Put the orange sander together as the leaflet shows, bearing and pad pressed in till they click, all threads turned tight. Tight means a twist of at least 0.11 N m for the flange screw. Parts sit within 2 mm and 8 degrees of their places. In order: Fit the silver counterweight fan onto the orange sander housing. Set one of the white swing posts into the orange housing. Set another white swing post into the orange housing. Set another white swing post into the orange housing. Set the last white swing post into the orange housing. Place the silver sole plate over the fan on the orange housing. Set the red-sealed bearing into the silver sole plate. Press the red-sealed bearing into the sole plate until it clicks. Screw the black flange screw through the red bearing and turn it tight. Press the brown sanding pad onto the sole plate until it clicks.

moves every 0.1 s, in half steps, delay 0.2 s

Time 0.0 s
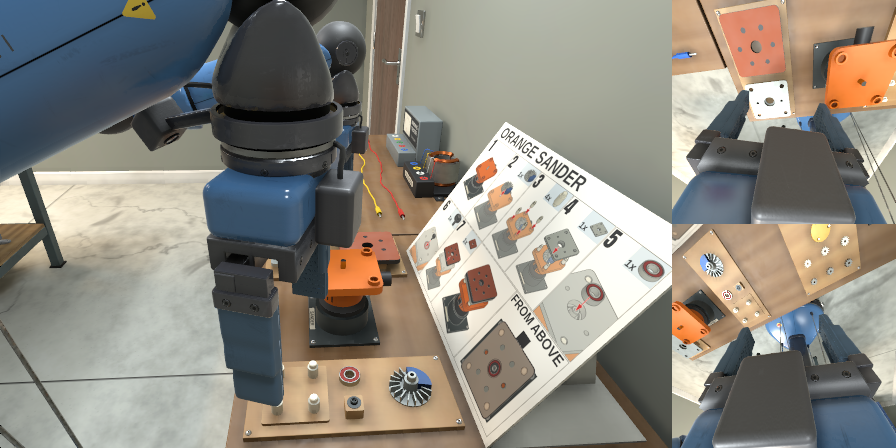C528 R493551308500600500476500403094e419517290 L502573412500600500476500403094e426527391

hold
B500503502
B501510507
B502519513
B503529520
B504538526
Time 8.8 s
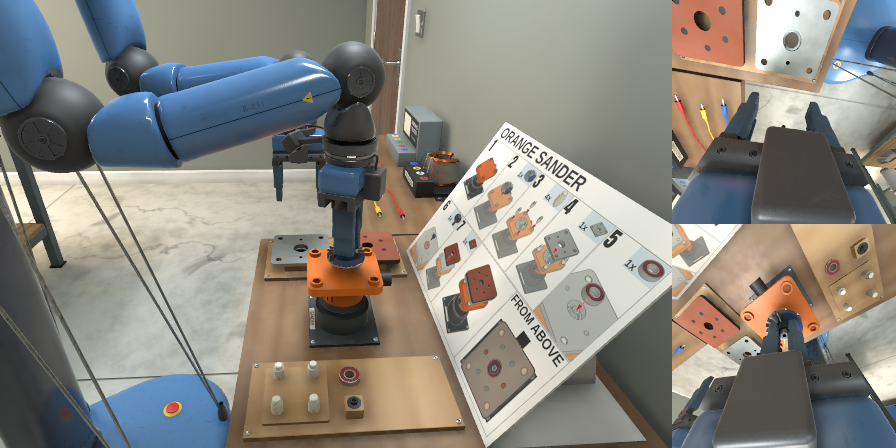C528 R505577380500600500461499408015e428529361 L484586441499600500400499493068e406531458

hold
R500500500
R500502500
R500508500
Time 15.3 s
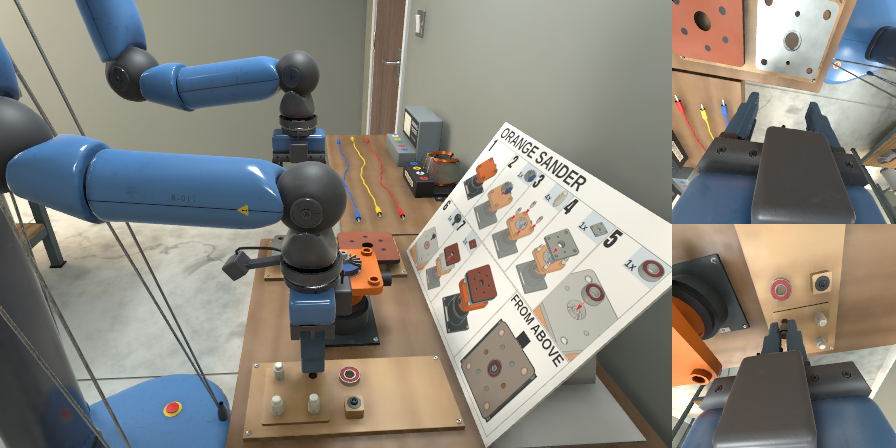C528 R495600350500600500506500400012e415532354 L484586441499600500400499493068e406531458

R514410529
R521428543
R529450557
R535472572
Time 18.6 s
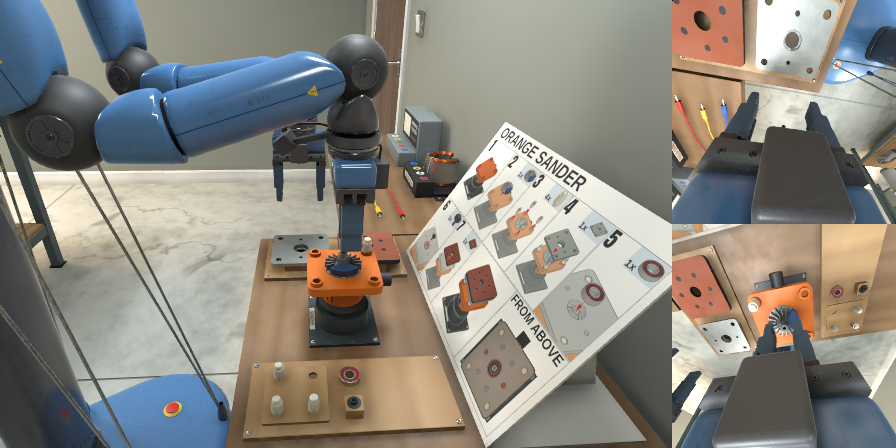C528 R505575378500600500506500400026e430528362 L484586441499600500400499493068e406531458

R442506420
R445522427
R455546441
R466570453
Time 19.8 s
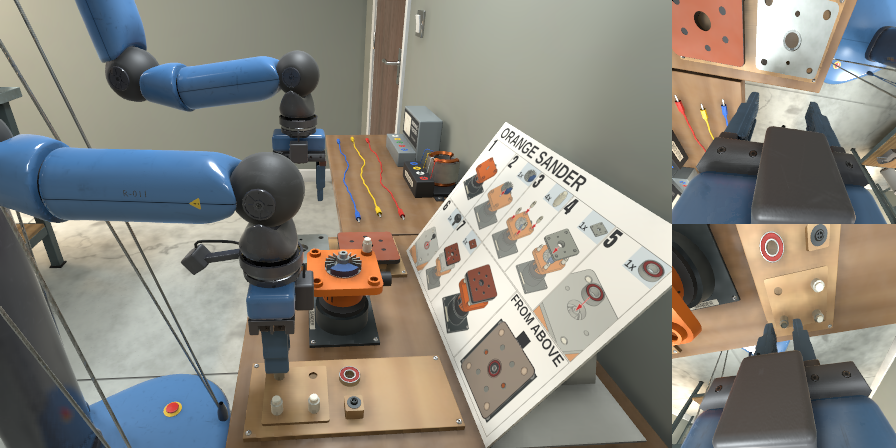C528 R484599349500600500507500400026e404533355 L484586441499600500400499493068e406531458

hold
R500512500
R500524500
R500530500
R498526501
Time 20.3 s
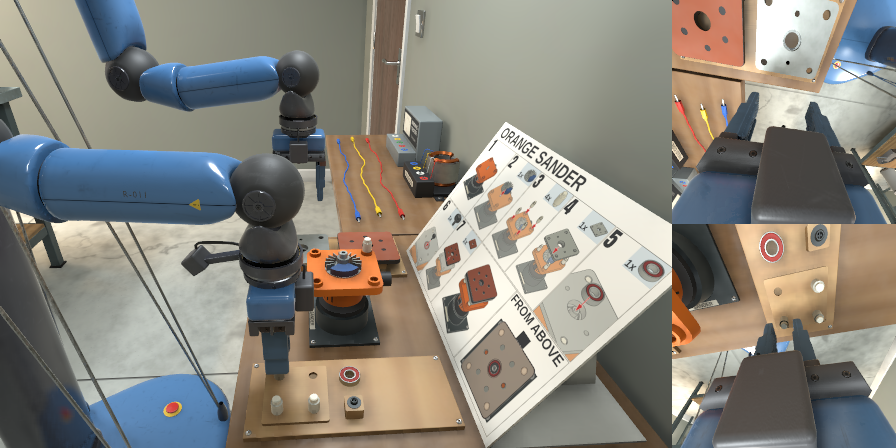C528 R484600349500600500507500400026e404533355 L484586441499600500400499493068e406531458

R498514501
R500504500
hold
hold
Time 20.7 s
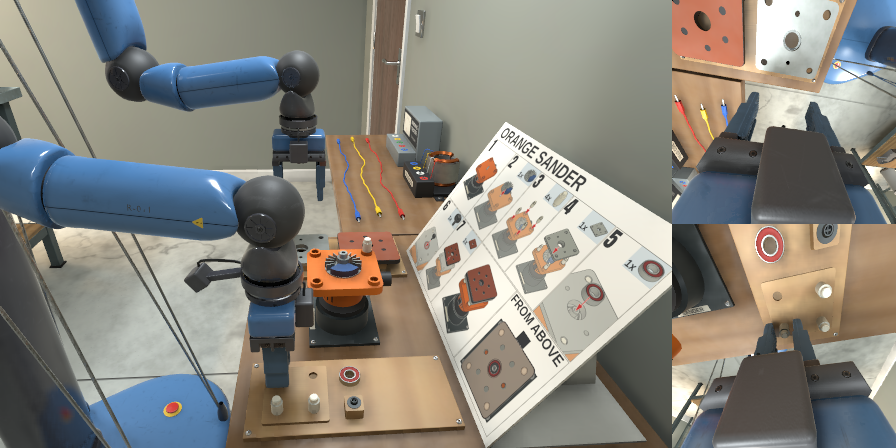C528 R484606349500600500507500400026e405533355 L484586441499600500400499493068e406531458

R498500501500500500474
hold
hold
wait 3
R500494500
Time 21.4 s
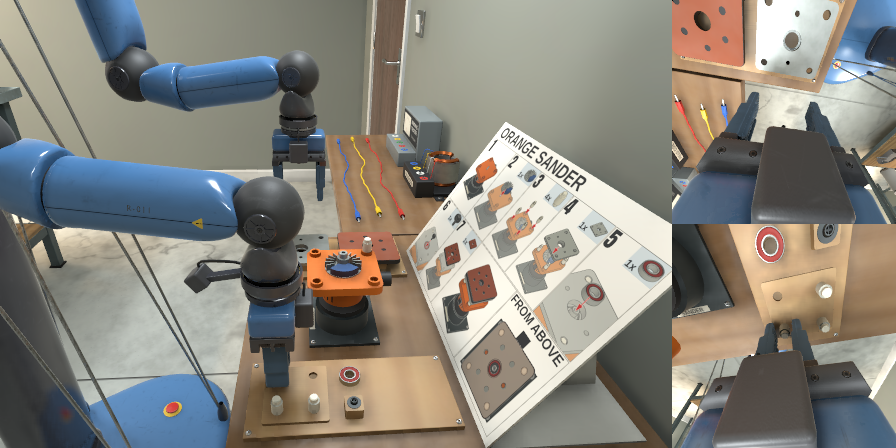C528 R483606349500600500507500400013e405533355 L484586441499600500400499493068e406531458

R500470500
R501442502
R504418509
R506402519
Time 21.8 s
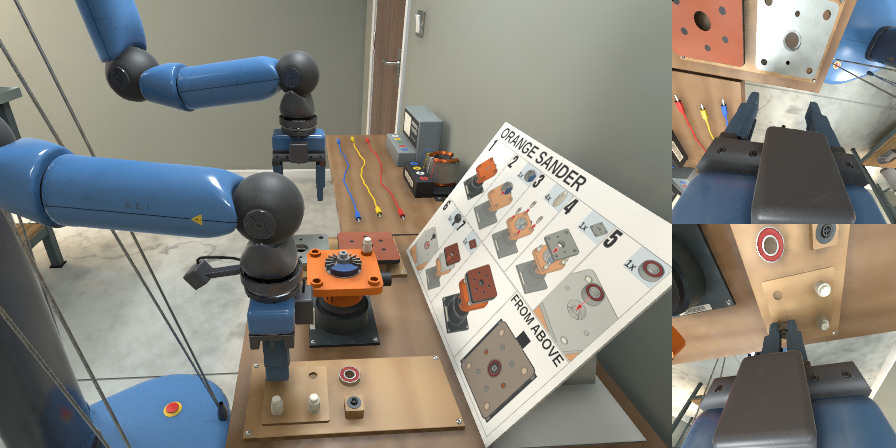C528 R484603349500600500507500400012e405533355 L484586441499600500400499493068e406531458

R507400529
R510410541
R516434561
R521462580
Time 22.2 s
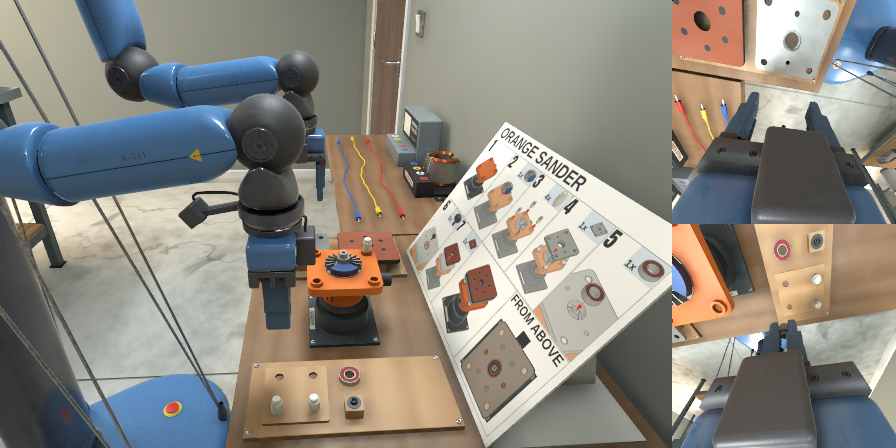C528 R485581354500600500506500400012e406533355 L484586441499600500400499493068e406531458

R527482595
R528496603
R525506600
R523512590
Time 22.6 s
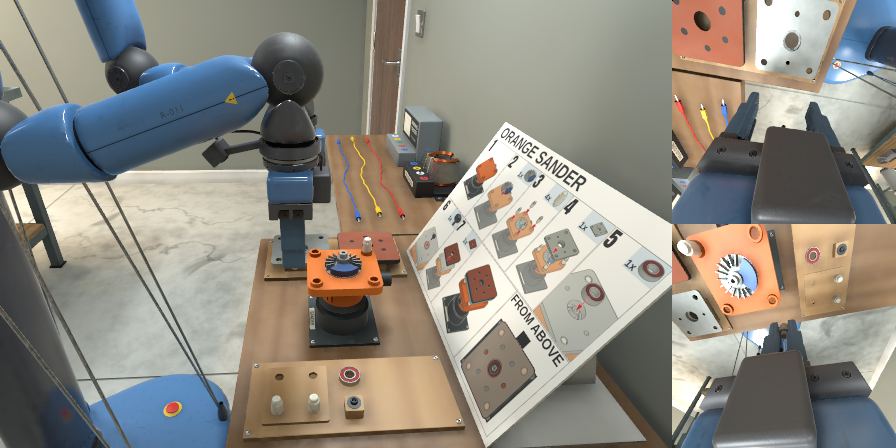C528 R489573369500600499506499400012e412532357 L484586441499600500400499493068e406531458

R516524561
R507534529
R502532510
R501522502
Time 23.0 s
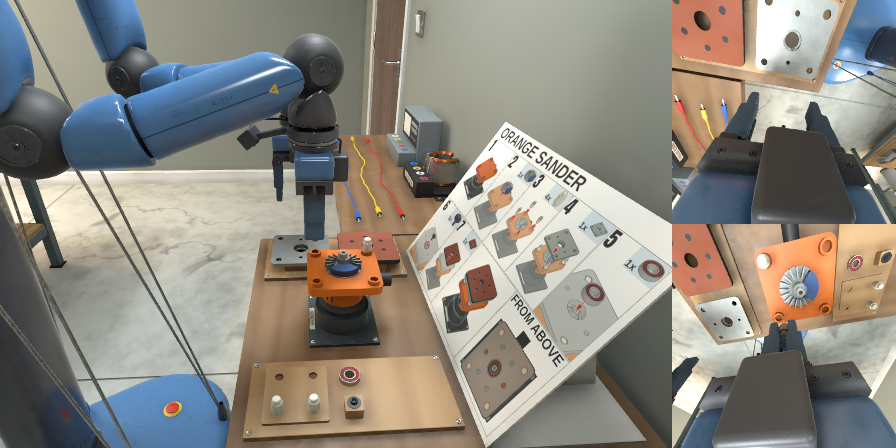C528 R494577389499600499507499400012e420531362 L484586441499600500400499493068e406531458

R500518500
R500514500
R500510500
hold
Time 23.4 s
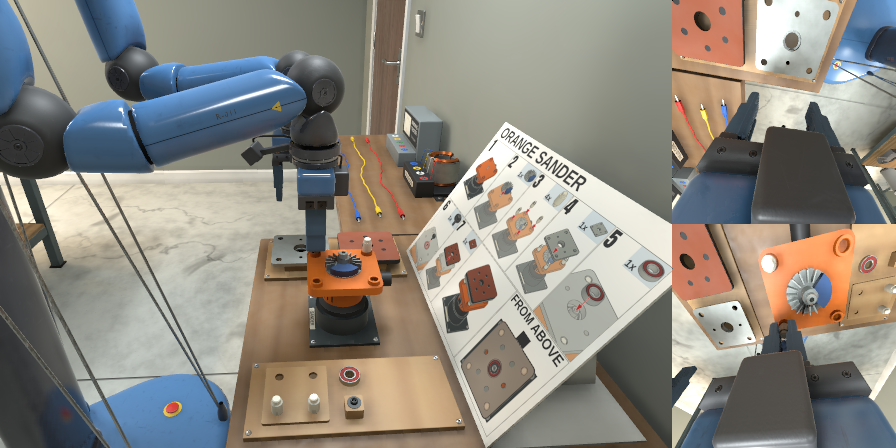C528 R494582389500600500506500400012e420531362 L484586441499600500400499493068e406531458

hold
hold
R500500500
hold
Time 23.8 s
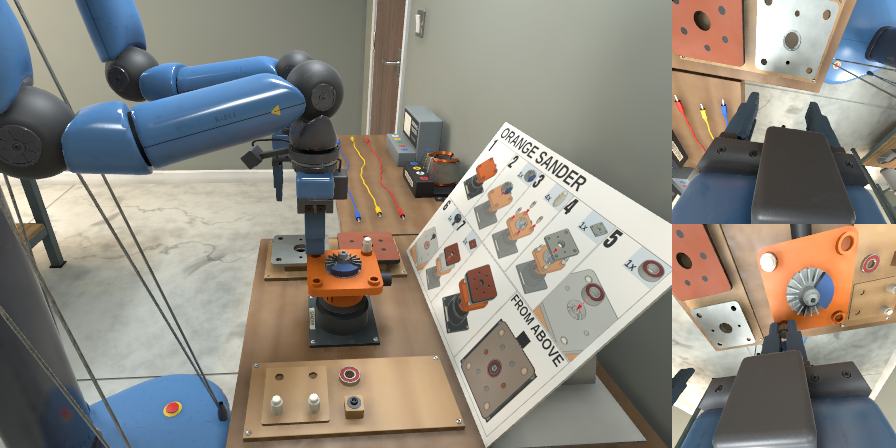C528 R494583389500600500506500400012e419531361 L484586441499600500400499493068e406531458

hold
hold
R500500500500500500514
hold
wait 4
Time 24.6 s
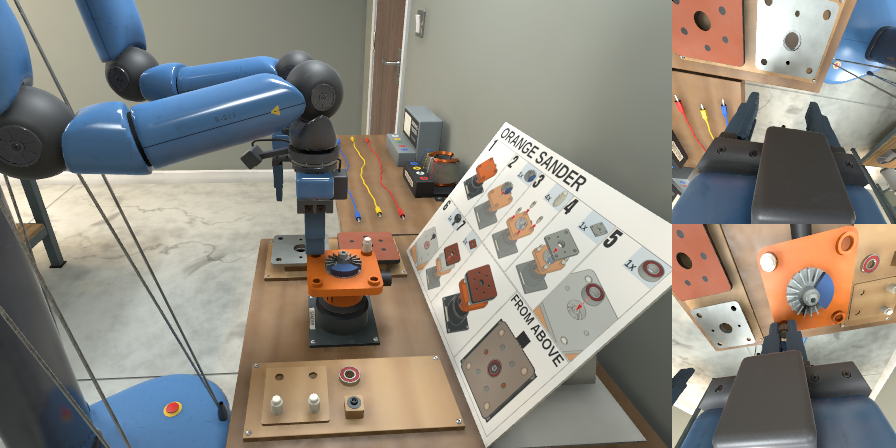C528 R494583389500600500507500400015e419531361 L484586441499600500400499493068e406531458

R500498500
R500482500
R502462499
R502460484
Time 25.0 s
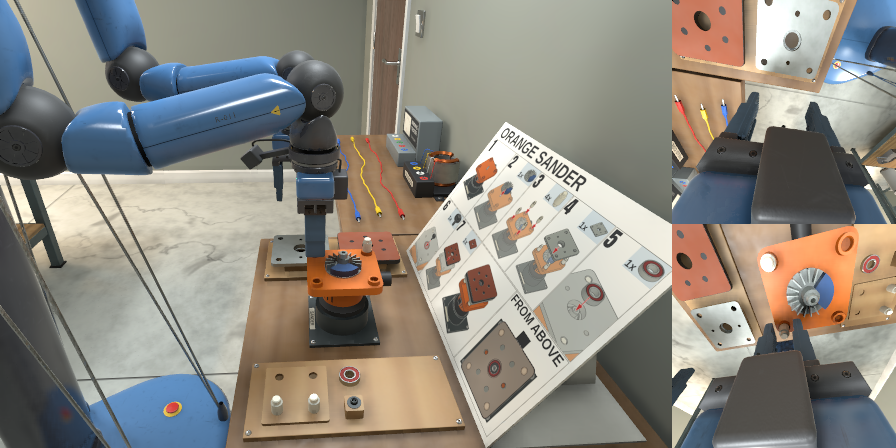C528 R494581389500600500506500400026e419531361 L484586441499600500400499493068e406531458

R502468462
R502482435
R502492413
R502498402500500500500
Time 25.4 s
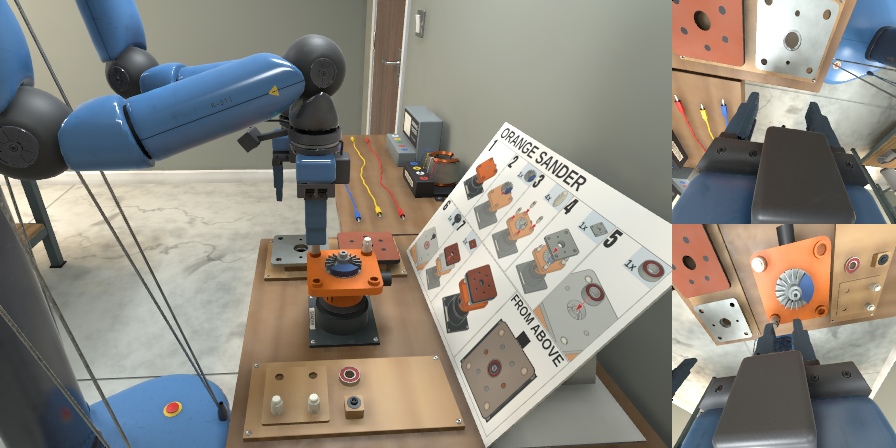C528 R494575381500600500507500400026e419531360 L484586441499600500400499493068e406531458

R502500402
R503512404
R503526406
R502544418
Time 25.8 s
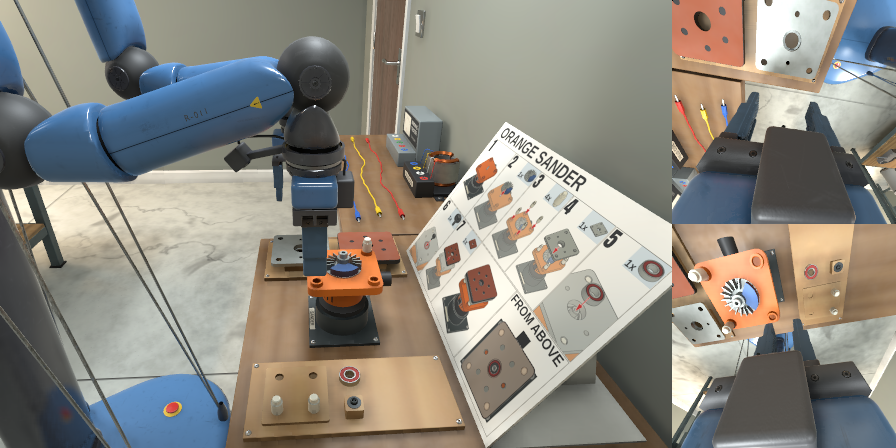C528 R495575363500600501507501400026e417531357 L484586441499600500400499493068e406531458

R502562428
R503574436
R502576441
R500566457
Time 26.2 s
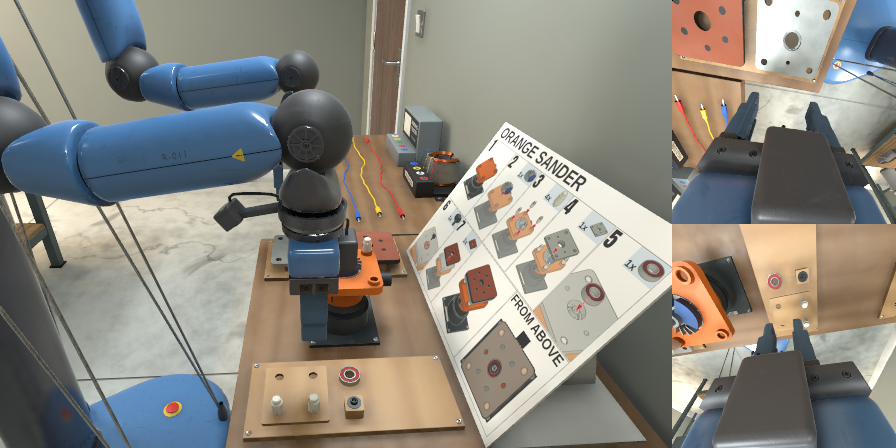C528 R495588343500600501507501400026e416531353 L484586441499600500400499493068e406531458

R501550476
R500528489
hold
R500500500
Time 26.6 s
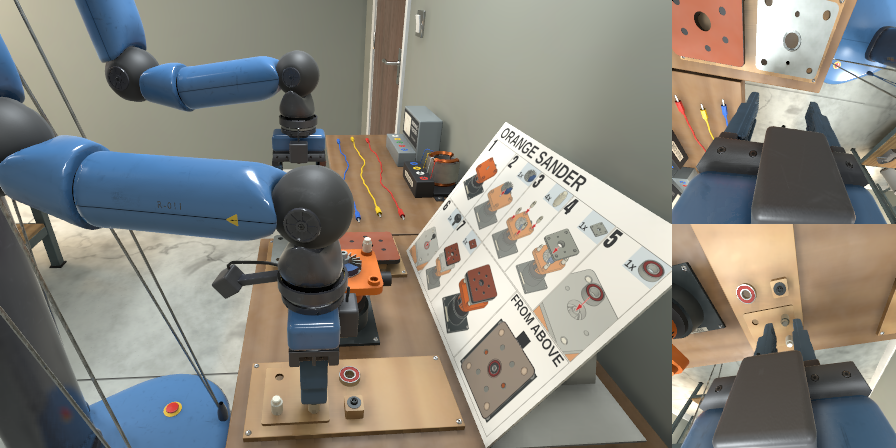C528 R496599337500600500507500400026e418531352 L484586441499600500400499493068e406531458

hold
R500502500
R500512500
R501524502
R503528501
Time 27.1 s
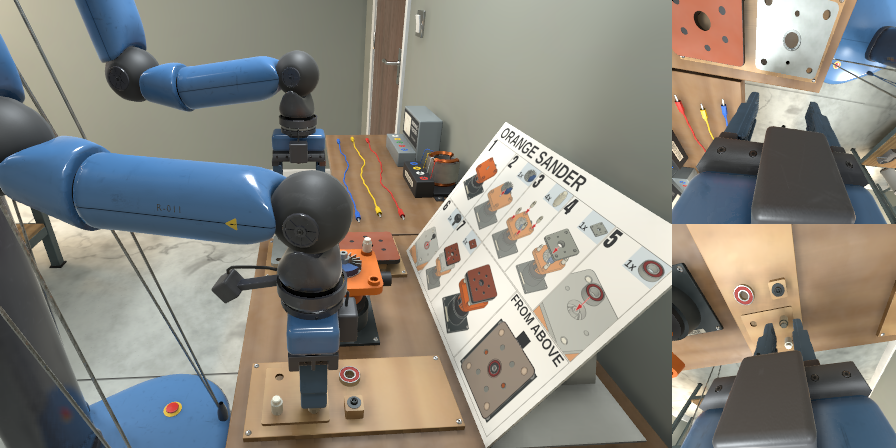C528 R496599337500600500507500400026e418531352 L484586441499600500400499493068e406531458

R500526500
R500516500
hold
hold
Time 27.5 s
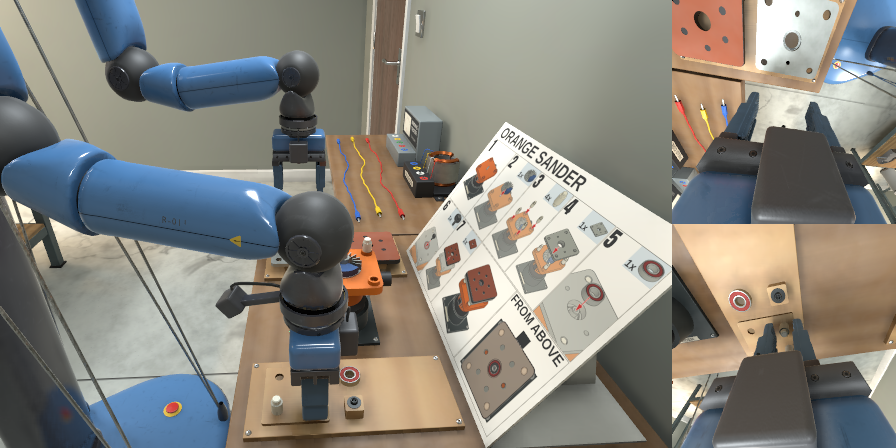C528 R496605337500600500507500400026e419531352 L484586441499600500400499493068e406531458

R498500501500500500474
hold
hold
hold
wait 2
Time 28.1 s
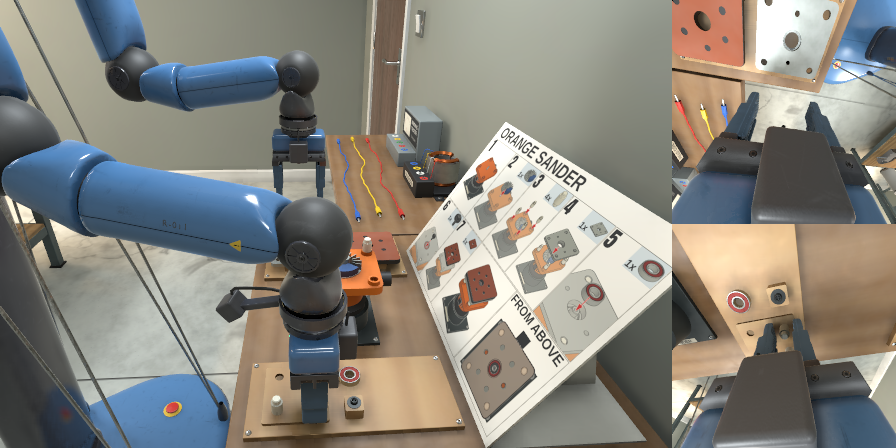C528 R496606337500600500507500400020e419531352 L484586441499600500400499493068e406531458

R500498500
R500478500
R501452504
R511432522
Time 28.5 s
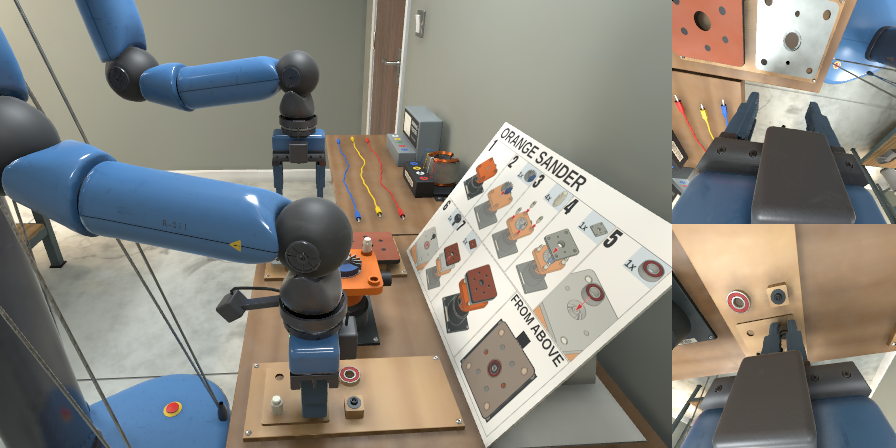C528 R496606337500600500507500400012e419531352 L484586441499600500400499493068e406531458

R523424541
R534422558
R537426567
R541436576
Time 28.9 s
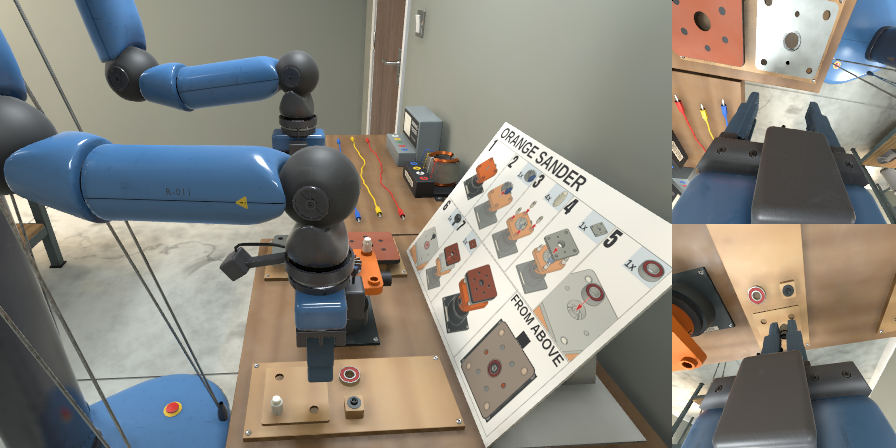C528 R498592341500600500506500400012e419531353 L484586441499600500400499493068e406531458

R545448581
R548468582
R545488581
R533506562
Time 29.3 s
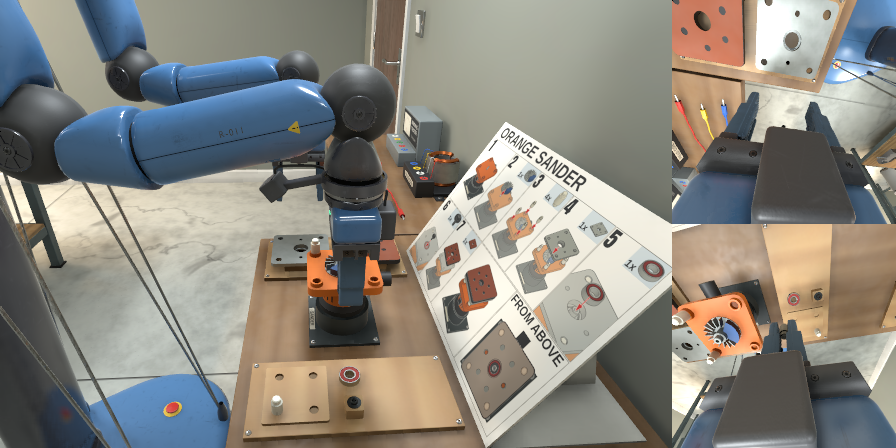C528 R507578358500600499507500400012e428529356 L484586441499600500400499493068e406531458

R521518537
R509522516
R501520504
R499518498
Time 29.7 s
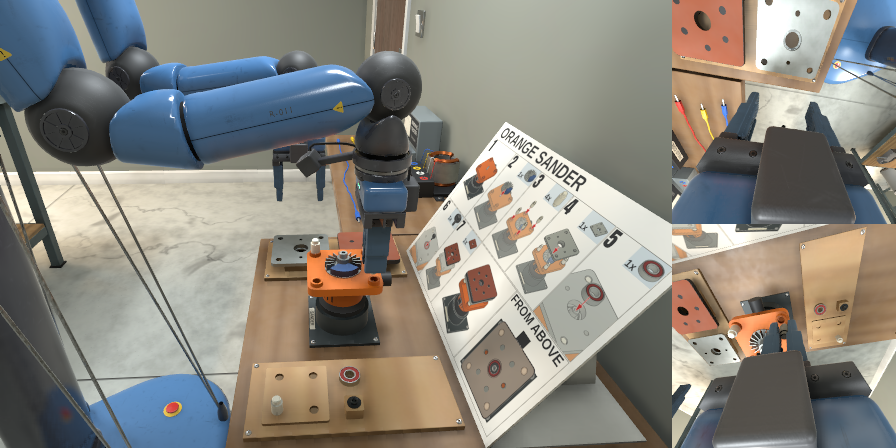C528 R515579371500600500506500400012e436526360 L484586441499600500400499493068e406531458

R499514498
R498508501
R500502500
hold
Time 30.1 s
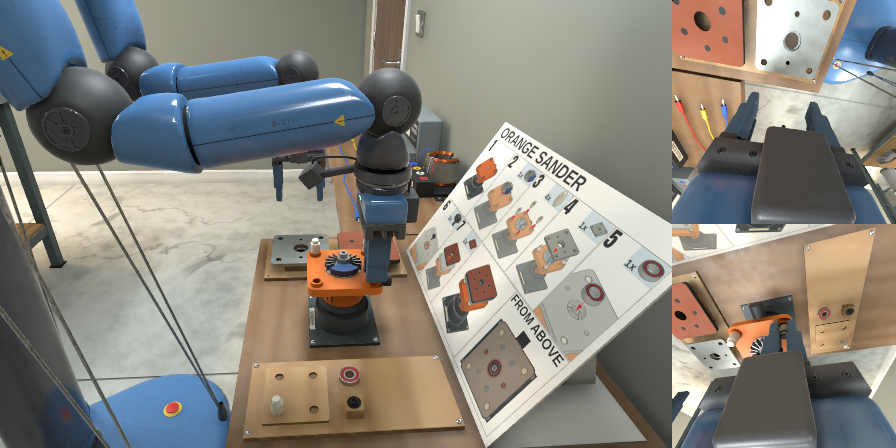C528 R515583372500600500507500400012e436526360 L484586441499600500400499493068e406531458

hold
R500502500500500500514
hold
hold
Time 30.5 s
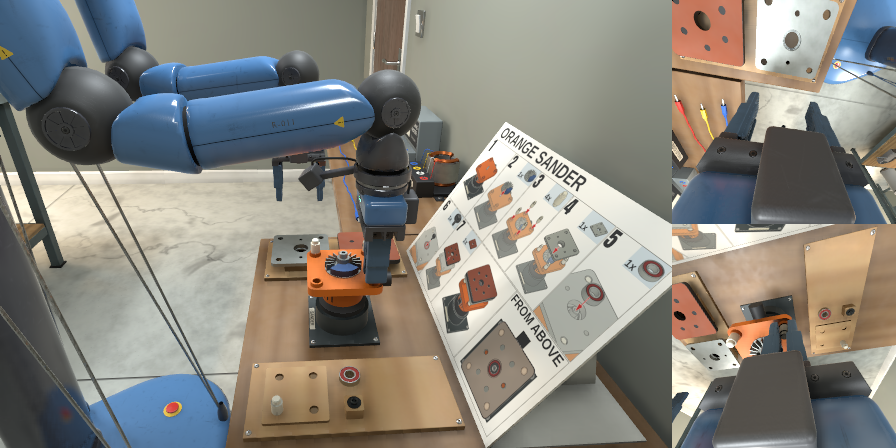C528 R515583372500600500507500400012e436526360 L484586441499600500400499493068e406531458

hold
R500490500
R497470499
R493458492
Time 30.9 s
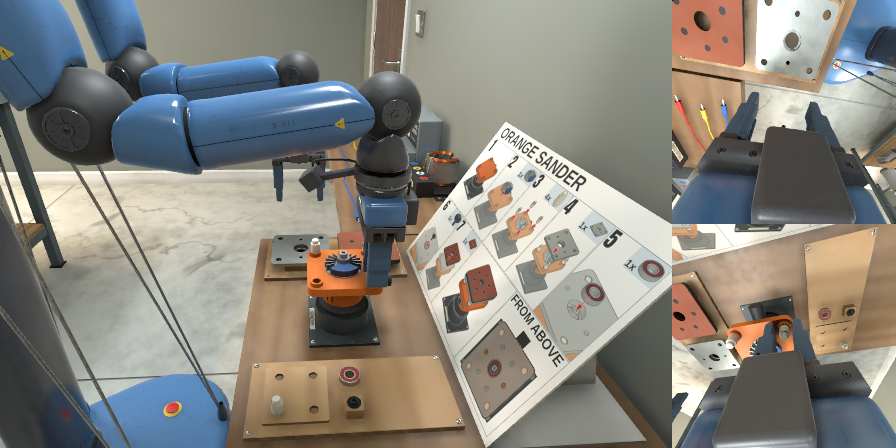C528 R515583372500600500507500400026e436526360 L484586441499600500400499493068e406531458

R480464476
R463478457
R447494437
R437510428
